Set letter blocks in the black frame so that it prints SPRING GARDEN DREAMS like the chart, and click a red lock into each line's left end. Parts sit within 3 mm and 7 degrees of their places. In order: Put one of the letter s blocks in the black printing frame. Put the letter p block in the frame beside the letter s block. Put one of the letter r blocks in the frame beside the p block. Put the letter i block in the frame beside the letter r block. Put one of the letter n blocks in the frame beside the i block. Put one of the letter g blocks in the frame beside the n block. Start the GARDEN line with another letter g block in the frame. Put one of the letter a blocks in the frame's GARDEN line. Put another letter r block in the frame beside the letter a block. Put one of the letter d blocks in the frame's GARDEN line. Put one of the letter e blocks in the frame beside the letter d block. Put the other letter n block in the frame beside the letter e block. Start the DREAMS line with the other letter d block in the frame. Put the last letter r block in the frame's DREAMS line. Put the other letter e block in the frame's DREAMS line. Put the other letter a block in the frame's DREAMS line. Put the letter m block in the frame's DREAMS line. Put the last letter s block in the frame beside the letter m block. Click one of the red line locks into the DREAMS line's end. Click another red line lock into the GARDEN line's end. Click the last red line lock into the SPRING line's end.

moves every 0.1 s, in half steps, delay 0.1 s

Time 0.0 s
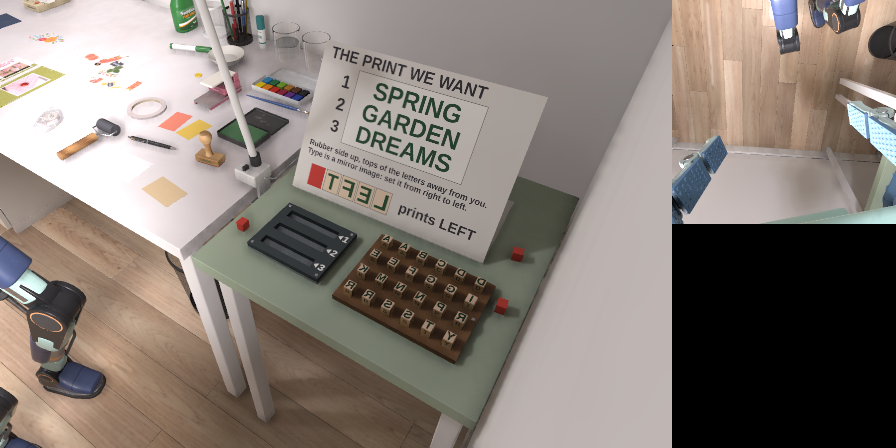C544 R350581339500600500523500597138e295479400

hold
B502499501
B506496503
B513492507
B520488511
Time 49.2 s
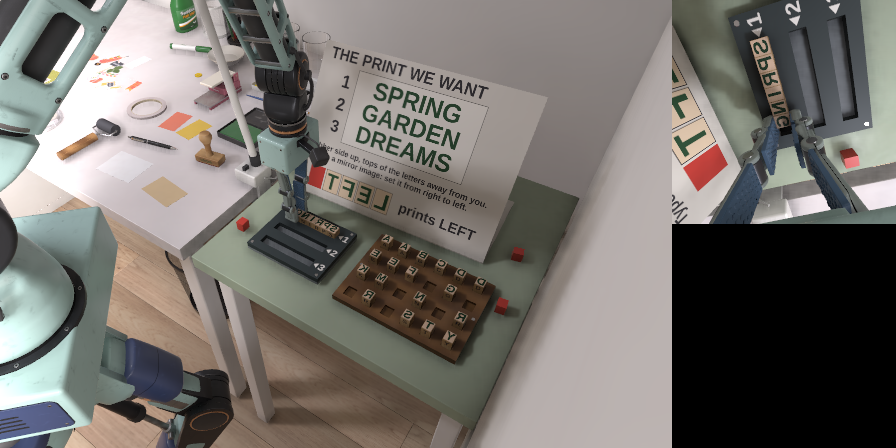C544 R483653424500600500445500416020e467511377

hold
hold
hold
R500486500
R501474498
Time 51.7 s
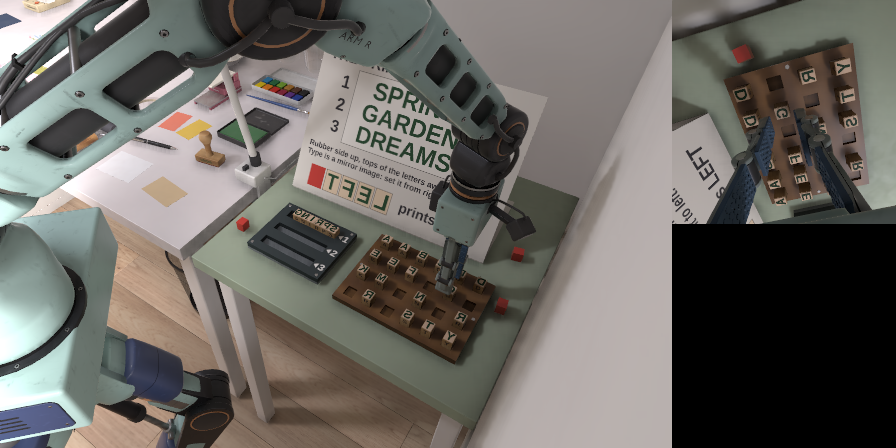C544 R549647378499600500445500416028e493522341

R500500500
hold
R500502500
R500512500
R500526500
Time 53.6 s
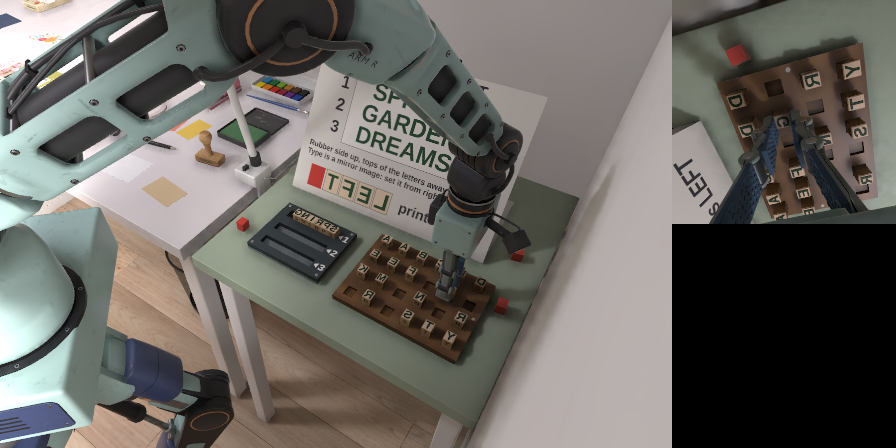C544 R550653378500600500445500416017e495526342

R499468502
R494456503
R483458507
R465470516
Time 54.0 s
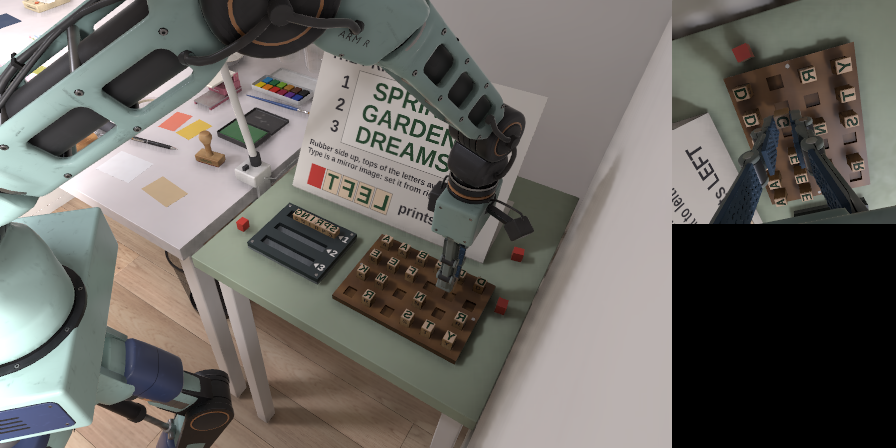C544 R549646379500600500445500416017e493522341

R442486529
R417496543
R397498551
R387498554
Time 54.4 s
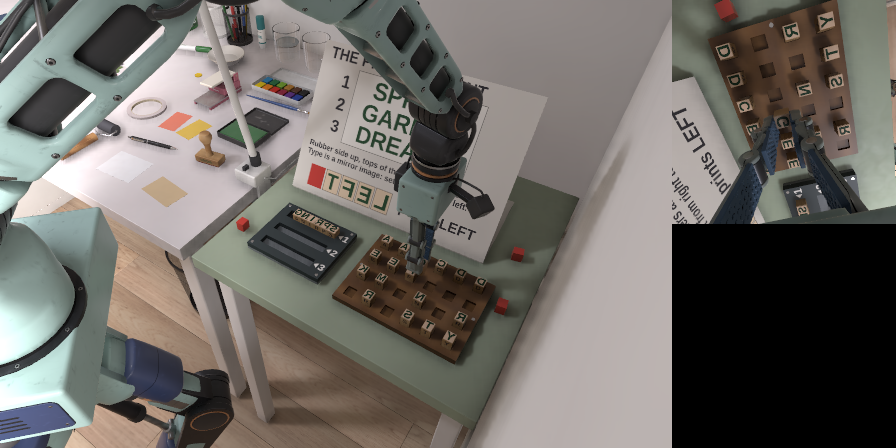C544 R534644386500600500445500416017e486514344

R386500556
R386500556
R392500552
R407502544
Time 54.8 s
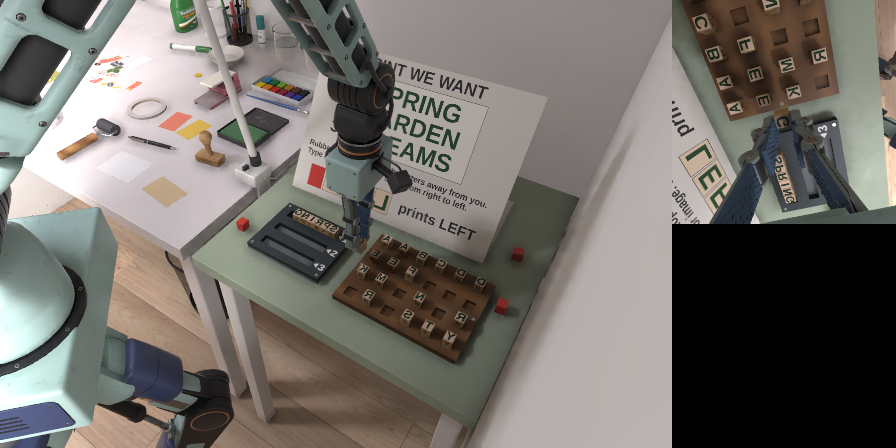C544 R509643398500600500446500416017e476506353

R431506534
R455510522
R475510514e490500520
R488506505
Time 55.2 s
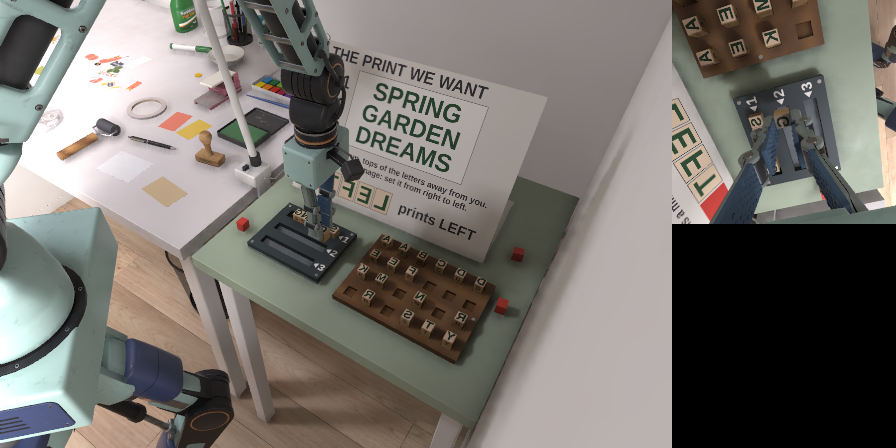C544 R495645404500600500446500416017e470503360

hold
hold
hold
R502512501
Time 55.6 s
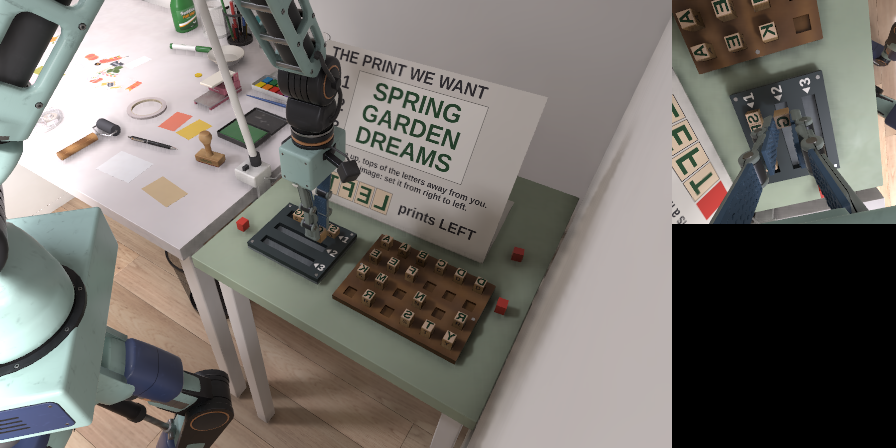C544 R494645404500600500446500416017e469503361

R502524501
R502526501
R500522500501500498500
R500520500
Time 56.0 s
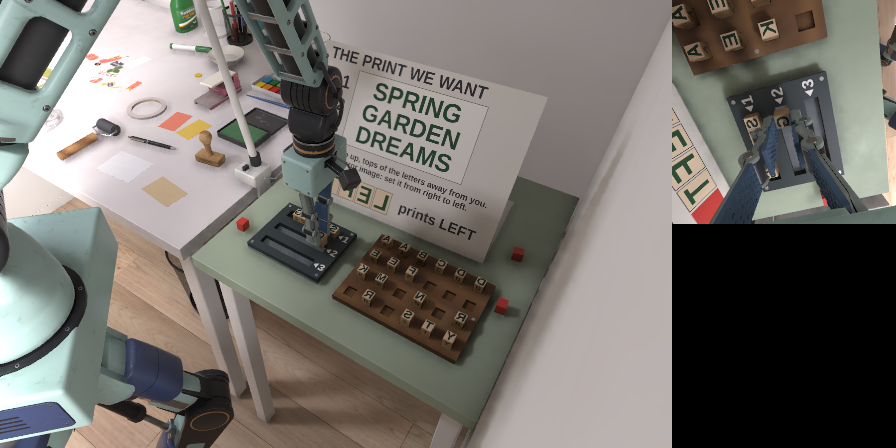C544 R495650404500600500446500416017e471506363

R501518498
R501512498
R501508498
R500504500
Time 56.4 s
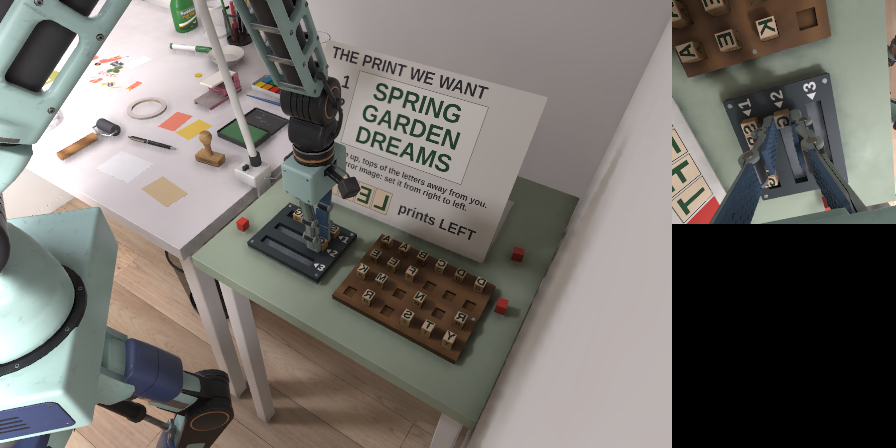C544 R495653404500600500445500416017e472508365

hold
hold
R500500500500500500511
hold
hold
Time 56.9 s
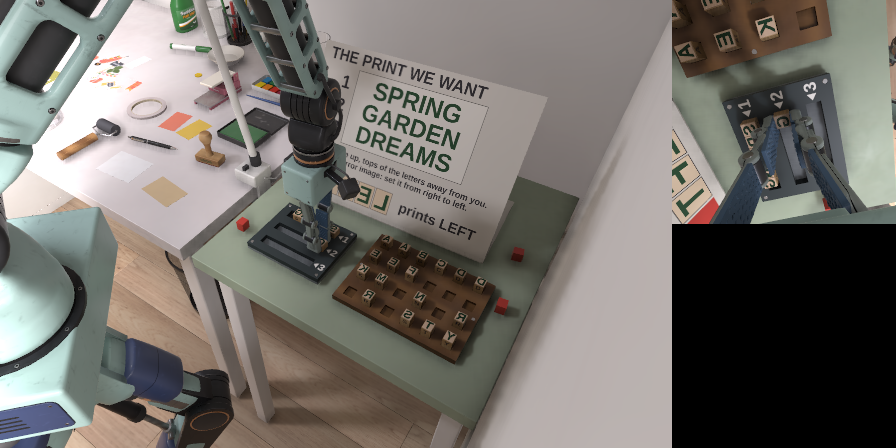C544 R495653404500600500445500416020e472508365

hold
hold
hold
R500488500
R502474501
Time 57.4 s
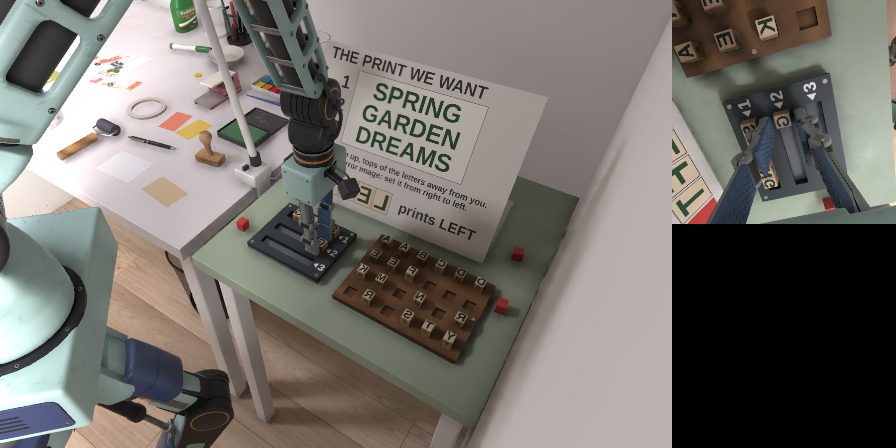C544 R495653404500600500445500416028e472508365

R506468501
R515470501
R537484503
R559494503
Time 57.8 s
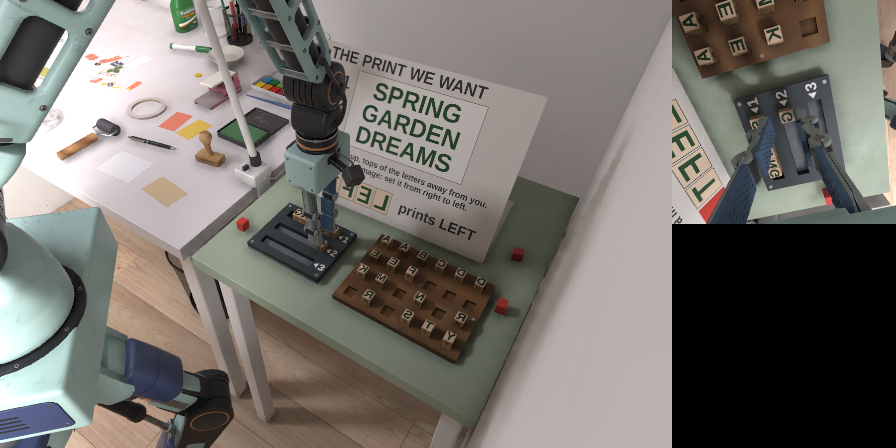C544 R497647404500600500446500416028e471505362

R585500506
R600502507
R593502507
R571504505
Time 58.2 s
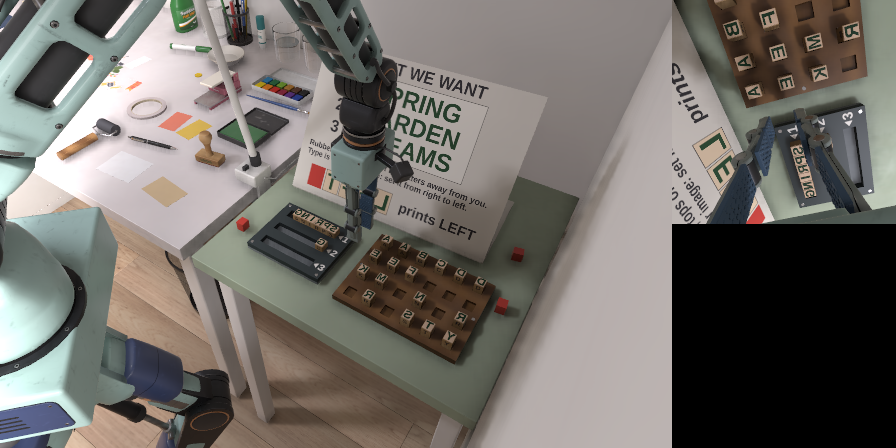C544 R516647406500600500445500416028e479511359

R546504503
R526504502
R511502501
hold
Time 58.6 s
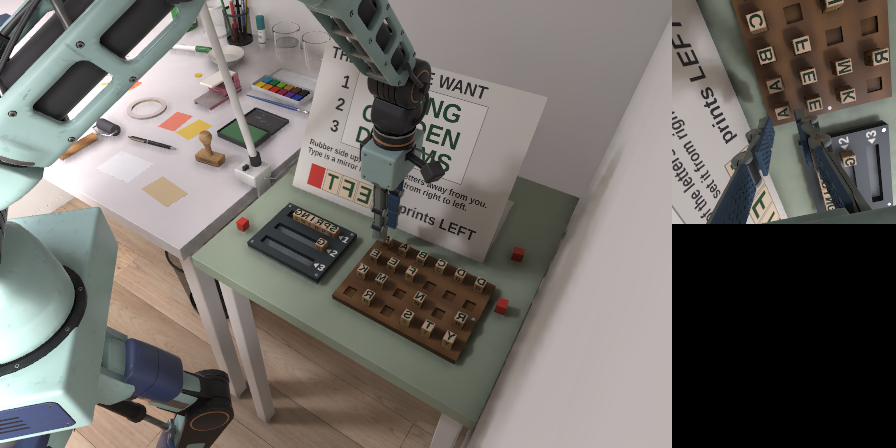C544 R525647407500600500445500416028e484517359

hold
hold
R500514500
R498526499
R498528499
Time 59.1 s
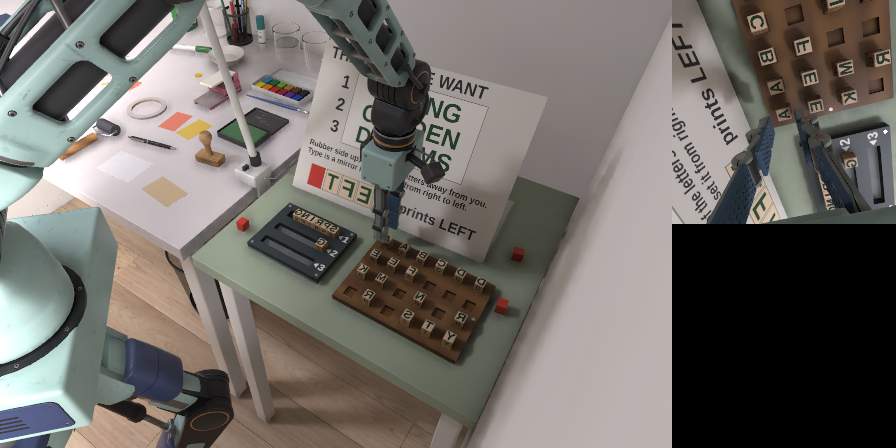C544 R525648407500600500445500416028e484517359

R500520500
R500512500
R500506500
hold
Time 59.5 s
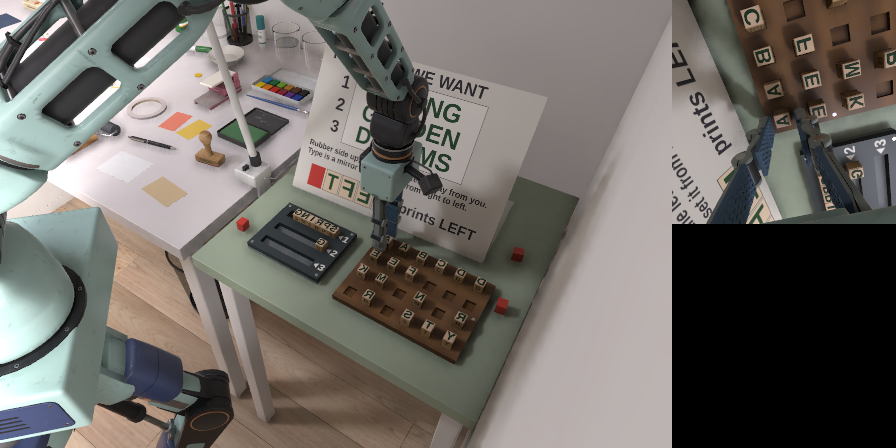C544 R525653407500600500445500416028e486520360

R500500500500500500472
hold
hold
hold
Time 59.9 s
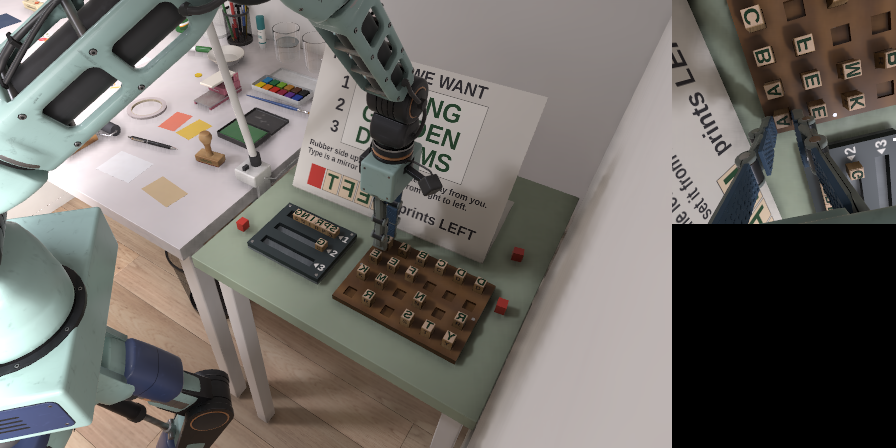C544 R525653407500600500445500416018e486520360

hold
hold
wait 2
R500484500
R498468499
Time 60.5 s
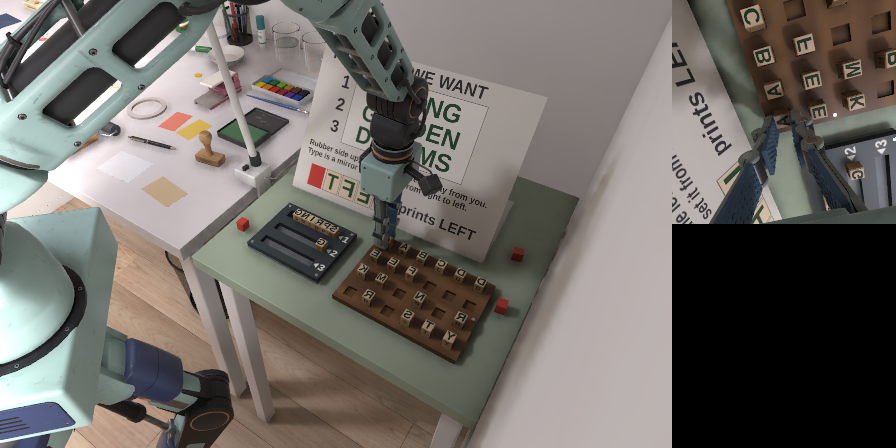C544 R525653407500600500445500416017e486520360

R491460500
R482460500
R459470501
R435484500
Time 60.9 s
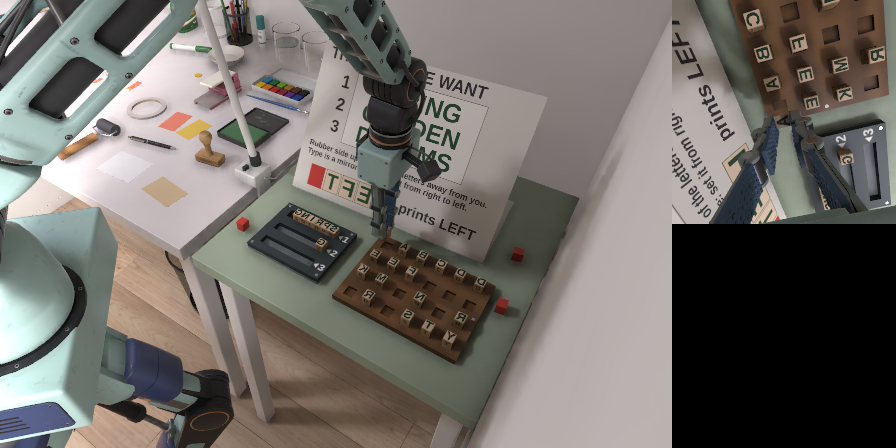C544 R523646407500600500445501416017e482514358

R407494502
R389498501
R395502502
R416506502
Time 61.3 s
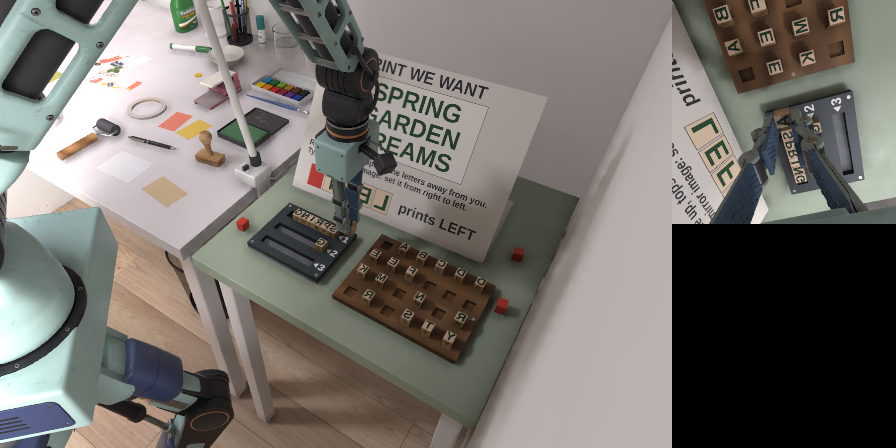C544 R504644407501600500446501416017e473506360

R445510501
R470510501
R488506501
hold
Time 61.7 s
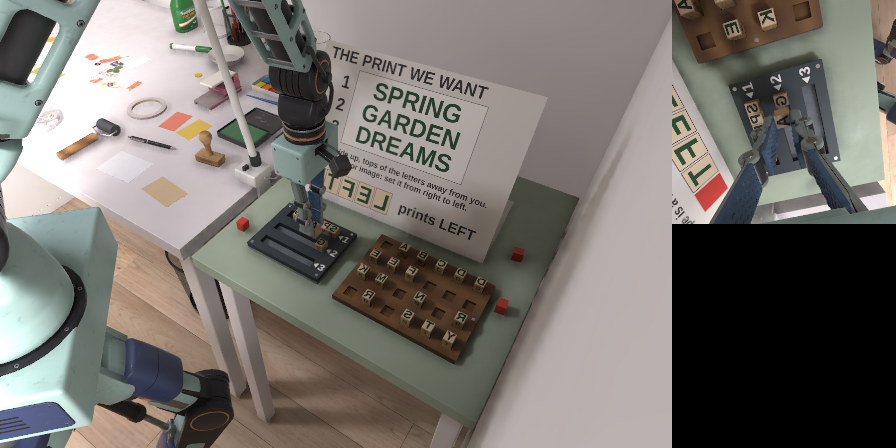C544 R491645407500600500446500416017e468503362

hold
hold
R500510500
R501522498
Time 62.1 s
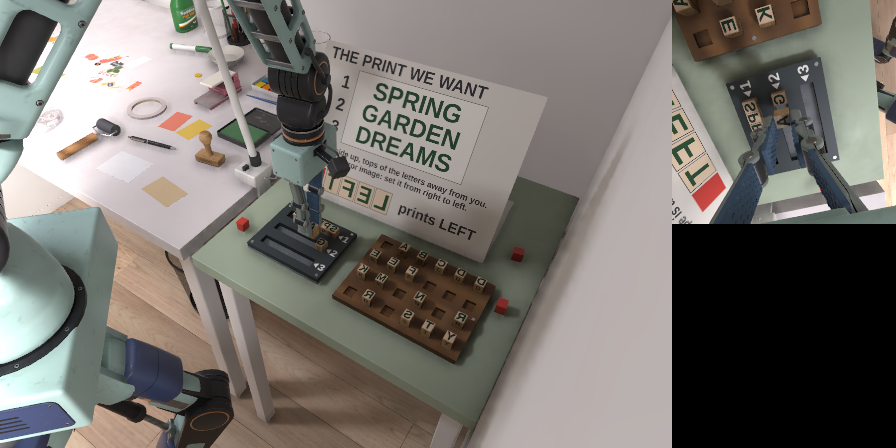C544 R491646407500600500445500416017e468503363

R503526499
R503522499
R502520501
R500518500
